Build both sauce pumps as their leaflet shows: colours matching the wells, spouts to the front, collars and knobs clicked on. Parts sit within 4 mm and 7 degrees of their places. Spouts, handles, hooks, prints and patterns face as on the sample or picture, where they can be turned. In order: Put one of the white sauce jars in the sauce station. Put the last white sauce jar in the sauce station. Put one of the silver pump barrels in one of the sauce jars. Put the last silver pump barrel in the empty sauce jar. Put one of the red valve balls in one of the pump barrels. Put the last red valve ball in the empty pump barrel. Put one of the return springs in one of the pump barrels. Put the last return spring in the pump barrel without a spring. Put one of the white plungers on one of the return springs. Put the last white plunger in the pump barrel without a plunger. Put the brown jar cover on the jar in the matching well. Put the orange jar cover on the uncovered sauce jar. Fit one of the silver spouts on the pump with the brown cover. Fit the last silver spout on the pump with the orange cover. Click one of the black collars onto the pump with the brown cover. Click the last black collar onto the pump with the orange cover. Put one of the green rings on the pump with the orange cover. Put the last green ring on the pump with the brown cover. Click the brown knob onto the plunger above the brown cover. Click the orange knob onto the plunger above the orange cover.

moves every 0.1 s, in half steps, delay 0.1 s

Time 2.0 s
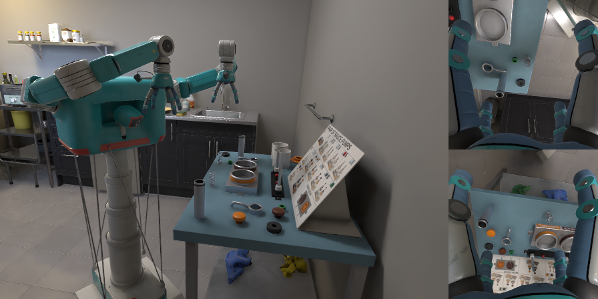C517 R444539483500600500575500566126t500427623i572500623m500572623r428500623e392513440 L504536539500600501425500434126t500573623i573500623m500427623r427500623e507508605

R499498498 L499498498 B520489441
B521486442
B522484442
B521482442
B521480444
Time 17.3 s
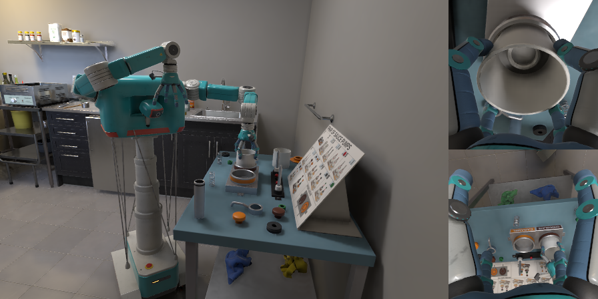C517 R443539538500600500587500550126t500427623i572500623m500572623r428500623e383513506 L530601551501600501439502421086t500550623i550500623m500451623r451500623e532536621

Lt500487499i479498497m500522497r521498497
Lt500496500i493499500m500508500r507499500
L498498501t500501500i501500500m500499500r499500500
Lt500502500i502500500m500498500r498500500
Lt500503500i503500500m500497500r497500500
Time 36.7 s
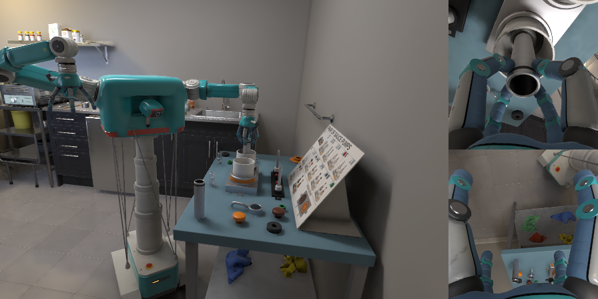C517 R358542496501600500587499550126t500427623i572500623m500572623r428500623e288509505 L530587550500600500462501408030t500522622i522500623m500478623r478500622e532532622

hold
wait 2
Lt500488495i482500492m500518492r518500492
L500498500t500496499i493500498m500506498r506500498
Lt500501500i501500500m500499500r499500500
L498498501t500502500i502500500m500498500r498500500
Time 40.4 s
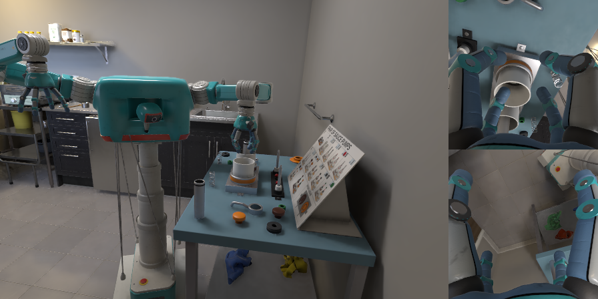C517 R342543480501600500597499524126t500427623i572500623m500572623r428500623e277509509 L523574485500600500438501422053t500533623i534500623m500467623r467500623e543526554

hold
hold
hold
R500498500
L491498494t500509500i508500500m500491500r491500500 B500500500
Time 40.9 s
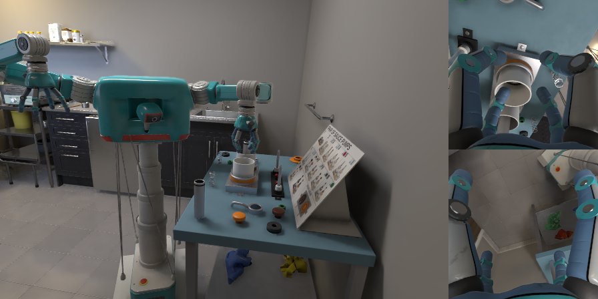C517 R342542480501600500597499524126t500427623i572500623m500572623r428500623e277509509 L523574486500600500438501422053t500533623i534500623m500467623r467500623e543526554

L473498479t500517500i517500500m500483500r483500500
L453504459t500518500i518500500m500482500r482500500
L436506448m500487500r487500500
L426506443
L424510437t500502500
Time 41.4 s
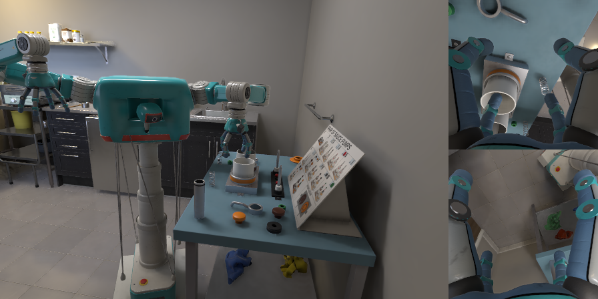C517 R342542480501600500597499524126t500427623i572500623m500572623r428500623e277509508 L509576474500600501438501422090t500552623i552500623m500448623r448500623e535529540

L425514434
L423518435500500500500
L425520438
L429526441
L443532451
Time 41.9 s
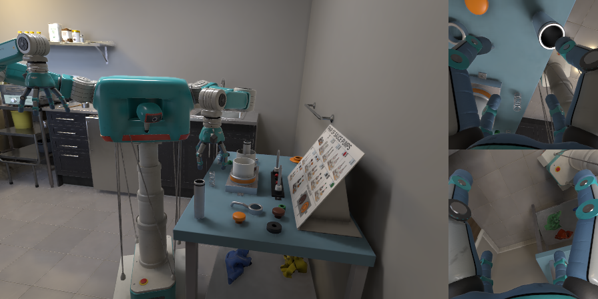C517 R342542480501600500597499524126t500427623i572500623m500572623r428500623e277509509 L489582456500600501438501422092t500553623i552500623m500448623r448500623e516532522

L464532469
L483524487
L494510499
L498500501500500500500
hold
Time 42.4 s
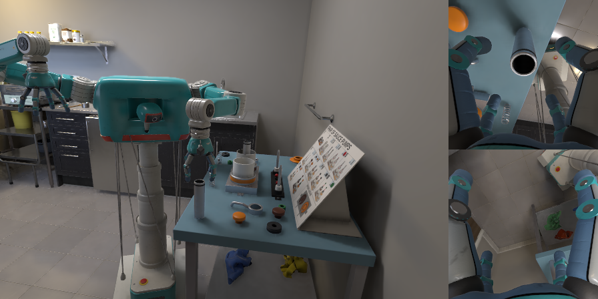C517 R342542480501600500597499524126t500427623i572500623m500572623r428500623e277509509 L484588452500600501438501422092t500553623i552500623m500448623r448500623e510535518

hold
L500514500t500490500i492500500m500508500r508500500
L501532497499500498500t500486500i488500500m500512500r512500500
L501540497t500488500i488500500m500512500r512500500
L500532500t500493500i488500500m500512500r512500500
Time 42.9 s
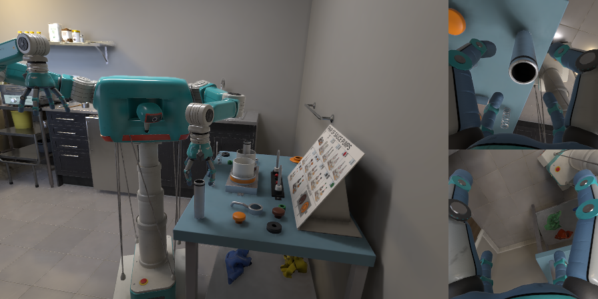C517 R342542480501600500597499524126t500427623i572500623m500572623r428500623e277509509 L484594451501600501438501422071t500541623i543500623m500457623r457500623e509538518

L499518503t500496500i490500500m500510500r510500500
Lt500495500i495500500m500505500r505500500
L498498501498500501500t500495500i496500500m500504500r504500500
Lt500495499i494500499m500506499r506500499
L501496502t500498500i498500500m500502500r502500500
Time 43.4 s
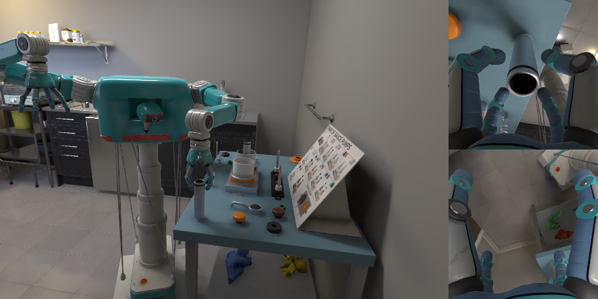C517 R342542480501600500597499524126t500427623i572500623m500572623r428500623e277509509 L484597451501600501438501422054t500534623i533500623m500466623r466500623e509539518

Lt500496500i496500500m500504500r504500500
Lt500495500i495500500m500504500r504500500
Lt500495500m500505500r505500500
Lt500495500i495500500m500505500r505500500
Lt500495500i495500500m500505500r505500500
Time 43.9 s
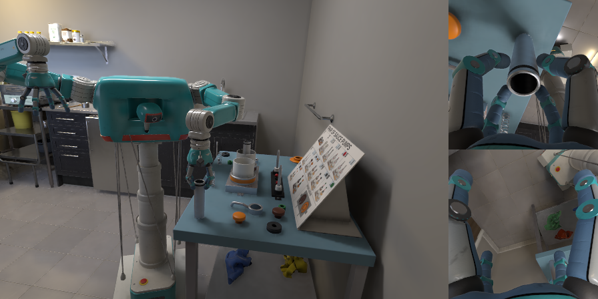C517 R342542480501600500597499524126t500427623i572500623m500572623r428500623e277509509 L484597451501600501438501422042t500528623i527500623m500472623r472500623e509539518

Lt500495500i495500500m500505500r505500500
Lt500495500i495500500m500505500r505500500
Lt500495500i495500500m500505500r505500500
Lt500499500i499500500m500501500r501500500
Lt500493497i490500496m500511496r510500496
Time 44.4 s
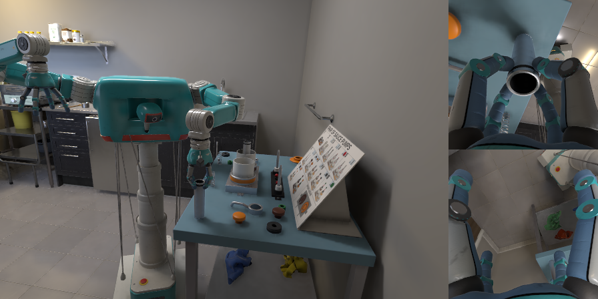C517 R342542480501600500597499524126t500427623i572500623m500572623r428500623e277509509 L484597451501600500438501422033t500523624i523500624m500476624r476500624e509539518

Lt500487493i481500490m500520490r520500490
Lt500483491i475500486m500525486r525500486
L499492503i477500487m500524487r524500487
L502474506i477500488r523500488
L507452515m500523488
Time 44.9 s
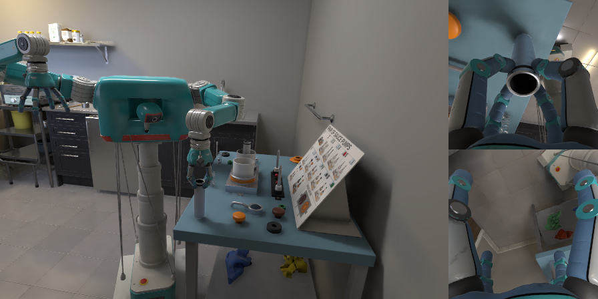C517 R342542480501600500597499524126t500427623i572500623m500572623r428500623e277509509 L484594452500600500438501422030t500521623i521500622m500478623r478500622e510538518

L521436537
L535430558
L545432571
L548438579
L549446580
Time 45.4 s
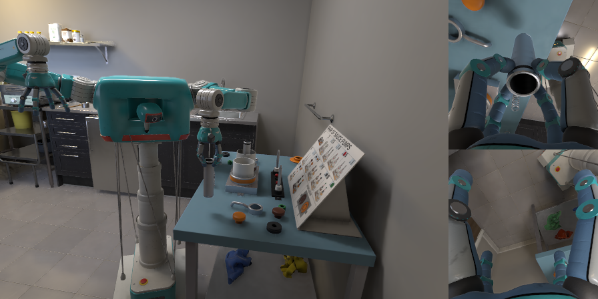C517 R342542480501600500597499524126t500427623i572500623m500572623r428500623e277509509 L493578466501600500438500422030t500521623i521500622m500478623r478500622e526530530

L550450582503500501500
L551454584
L554456584
L554458584
L552460586
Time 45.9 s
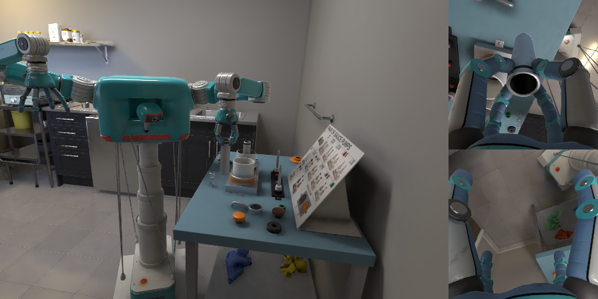C517 R342542480501600500597499524126t500427623i572500623m500572623r428500623e277509509 L508566489501600500438501422030t500521623i521500622m500478623r478500622e542524550

L553464587
L556468588
L555476586
L550482579
L537496559
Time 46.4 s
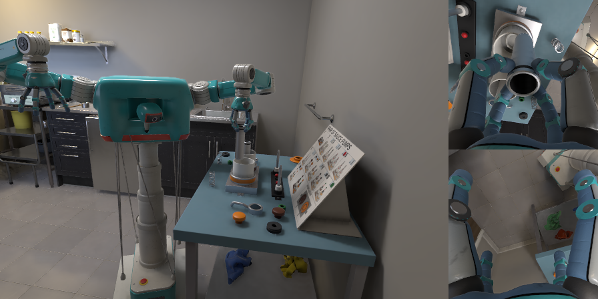C517 R342542481501600500597499524126t500427623i572500623m500572623r428500623e277509509 L522559512501600501438501422030t500521623i521500622m500478623r478500622e549516577

L522508538
L511508517
R500498500 L503500505
hold
hold
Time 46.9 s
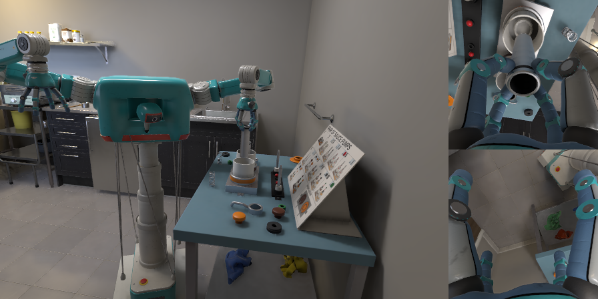C517 R342542480501600500597499524126t500427623i572500623m500572623r428500623e277509509 L525561517501600501438501422030t500521623i521500622m500478623r478500622e549514584

L500524500498500501500
L500552500
L500570500
L500576500
L500564500
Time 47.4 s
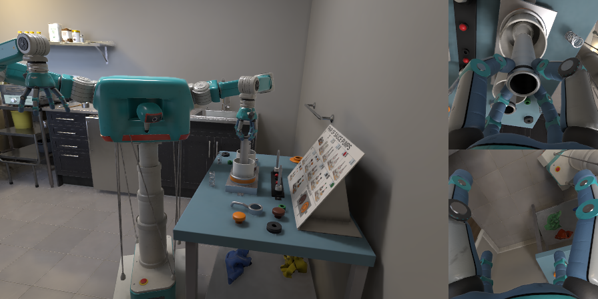C517 R342542480501600500597499524126t500427623i572500623m500572623r428500623e277509509 L525577517501600501438501422030t500521623i521500622m500478623r478500622e550518584

L499546503
L499532503
L498526501
L498522501
L501520502
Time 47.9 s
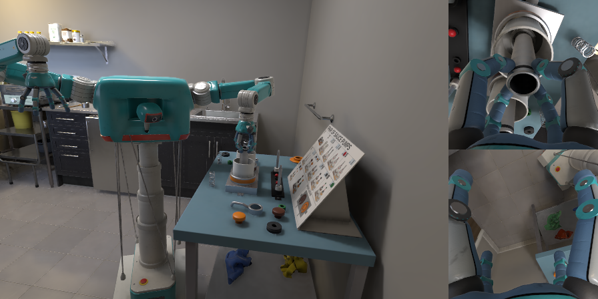C517 R342542480501600500597499524126t500427623i572500623m500572623r428500623e277509509 L525586517501600500438501422030t500521623i521500622m500478623r478500622e550522583

L501510502
hold
hold
L501502502
Lt500488495i483500492m500518492r518500492
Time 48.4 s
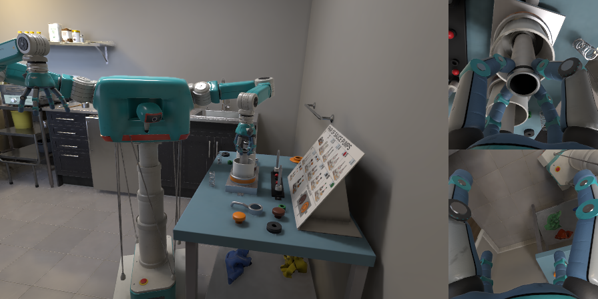C517 R342542481501600500597499524126t500427623i572500623m500572623r428500623e277509509 L525587517501600500437500422030t500521622i521500622m500478622r478500622e550522583

Lt500496499i494500498m500506498r506500498
Lt500501500i501500500m500499500r499500500
Lt500502500i502500500m500498500r498500500
Lt500503500i503500500m500497500r497500500
Lt500504500i504500500m500496500r496500500
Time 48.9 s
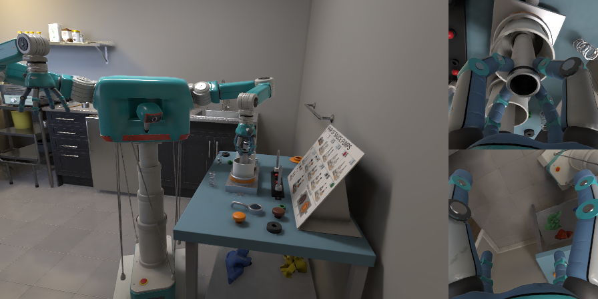C517 R342542480501600500597499524126t500427623i572500623m500572623r428500623e277509509 L525587517501600500437501422036t500524623i524500623m500475623r475500623e550522583

Lt500509500i509500500m500492500r491500500
Lr493500500
Lm500494500
Li503500500
L500492500t500496500i496500500m500504500r504500500
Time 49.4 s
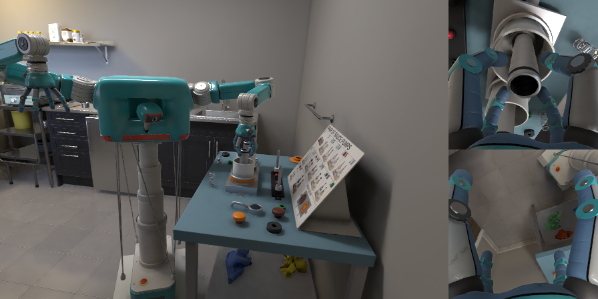C517 R342542480501600500597499524126t500427623i572500623m500572623r428500623e277509509 L525587517501600500438501422052t500533623i532500623m500467623r467500623e550522583

L498468501t500488500i489500500m500511500r511500500
L502444503m500512500r511500500
L513434509503502501500t500492500m500508500
L527438516507506500500t500497498i495500498m500506498r505500498
L549468528510508501500t500497500i498500500m500503500r502500500
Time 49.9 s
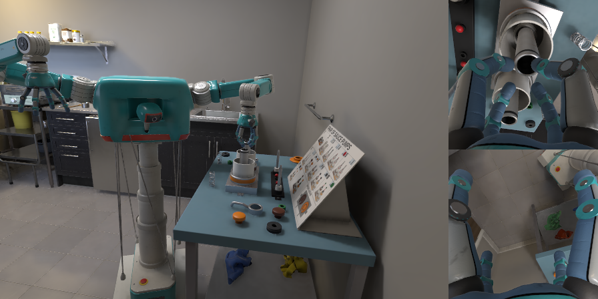C517 R342542480501600500597499524126t500427623i572500623m500572623r428500623e277509509 L528574519501600503436503423029t500521623i522500622m500479623r478500623e550518586

L568500540510510501500t500498499i498500499m500503499r502500499
L578530545510510501500t500497499i497500499m500503499r503500499
L581550546512510500500t500499501i499500501m500501501r501500501
L578564545514512500500t500499500i499500500m500502500r501500500
L574572543513514501500t500499500i498500500m500503500r502500500
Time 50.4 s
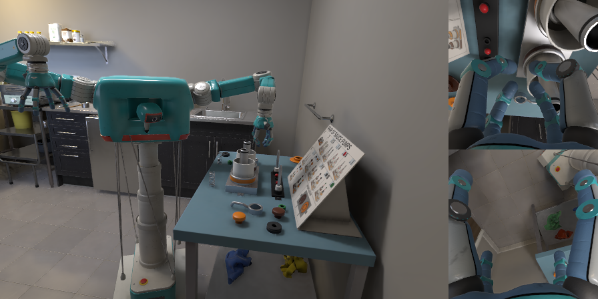C517 R342542481501600500597499524126t500427623i572500623m500572623r428500623e277509509 L549583531500599514429510431024t500518623i519500622m500481623r480500622e549516594

L570578539512512500500t500499500i499500500m500501500r501500500
L566582536513512501500t500498500i497500499m500503499r503500499
L558586532513512501500t500501500i500500501m500501500r500500501e507534481
L548588527510510501500t500502501m500498501e507538477
L531572518507508500500t500502501e505534478
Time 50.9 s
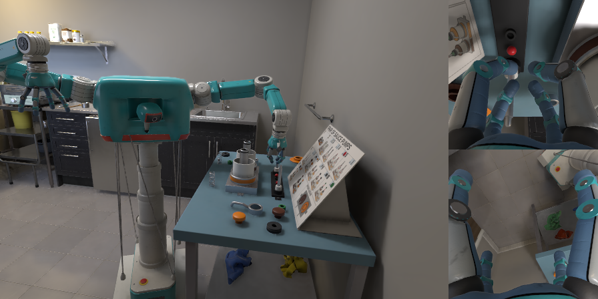C517 R342542480501600500597499524126t500427623i572500623m500572623r428500623e277509509 L565607540500597525421516440021t500518622i518500623m500484622r482500623e551524590

L516552511506506501500
L507526503
L501508502
hold
hold
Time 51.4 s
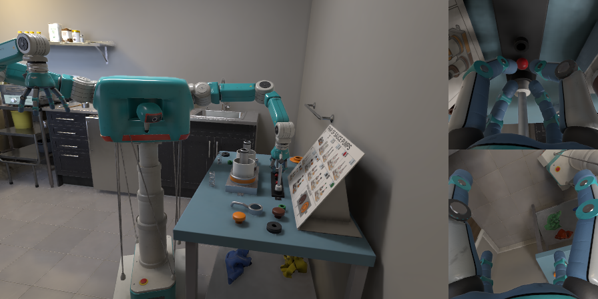C517 R342542480501600500597499524126t500427623i572500623m500572623r428500623e277509509 L568614542500596528420517443024t500519623i518500623m500482623r481500623e551528588

L500512507496500498500
L501528513495500496500
L502532515496500498500
L502528511
L500516504
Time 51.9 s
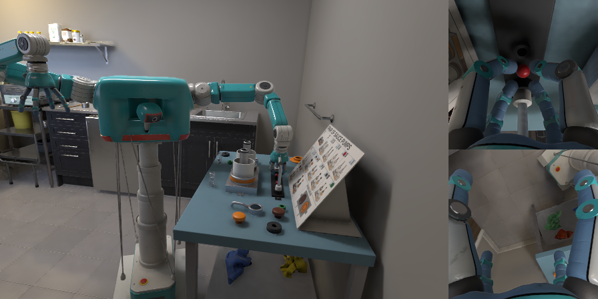C517 R342542481501600500597499524126t500427623i572500623m500572623r428500623e277509509 L568621544502597525420517443024t500519623i518500623m500482623r481500623e551530589

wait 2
Lt500496500i496500500m500504500r504500500
Lt500495500m500505500r505500500
Lt500495500i495500500m500505500
Lt500495500i495500500m500506500r505500500
Lt500497500i495500500m500503500r505500500
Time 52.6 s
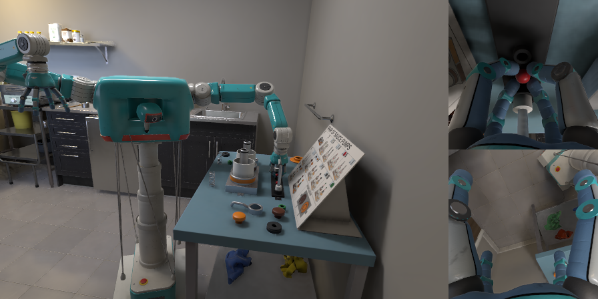C517 R342542480501600500597499524126t500427623i572500623m500572623r428500623e277509509 L568622544502597525420517443015t500514623i515500623m500485624r485500623e551530589

Lt500499499i499500499m500502499r501500499
L499498503t500496497i494500496m500508495r506500496
Lt500492496i489500494m500513493r511500494
L501494502t500490495i486500493m500515492r513500493
L500474500m500514493
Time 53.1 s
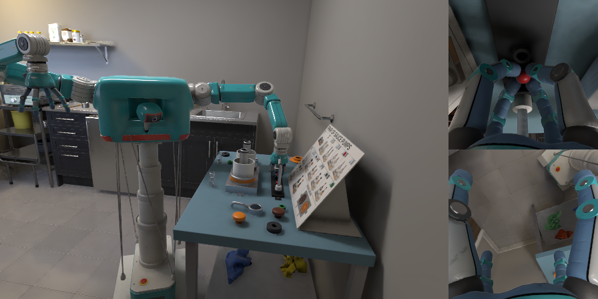C517 R342542480501600500597499524126t500427623i572500623m500572623r428500623e277509509 L568622544502597525420517443012t500513623i513500623m500487623r487500623e551530589

L500450500i488500494
L498424501
L498404501
L498396501498500501500
L497396502496500500500
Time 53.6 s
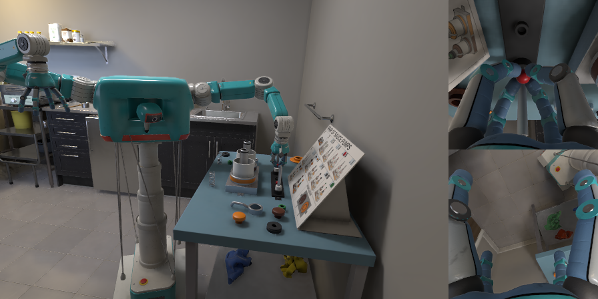C517 R342542480501600500597499524126t500427623i572500623m500572623r428500623e277509509 L568603544502597525420517442012t500512623i513500623m500487623r487500623e550519594

L484398505491500501500
L469404508489500502500
L450412511488500503500
L432426512487500501500
L418446516487500501500
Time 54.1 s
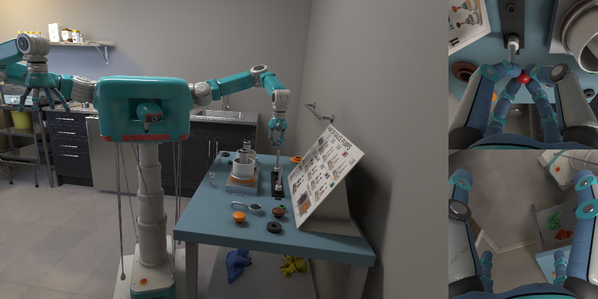C517 R342542481501600500597499524126t500427623i572500623m500572623r428500623e277509509 L559578545501599516420510441012t500512623i513500623m500487623r487500623e543505606

L407462518485500502500
L403476519485500502500
L407488518489500502500e473478536
L427498516492500503500e483490525
L450502511494498502500
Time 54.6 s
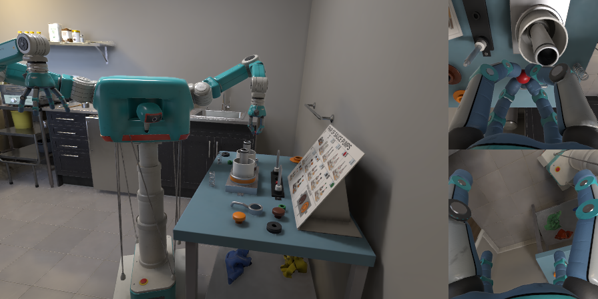C517 R342543481501600500597499524126t500427623i572500623m500572623r428500623e277509509 L535571549501600504419503441012t500512623i513500623m500487623r487500623e535496617

L474502504
hold
hold
L501498502
L501502502
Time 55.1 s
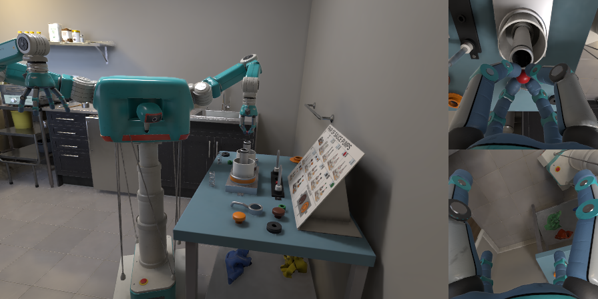C517 R342542480501600500597499524126t500427623i572500623m500572623r428500623e277509509 L530572550501600501420501440012t500512623i513500623m500487623r487500623e535496618

L501520502
L504538502
L504540502
L503530501
L500514500
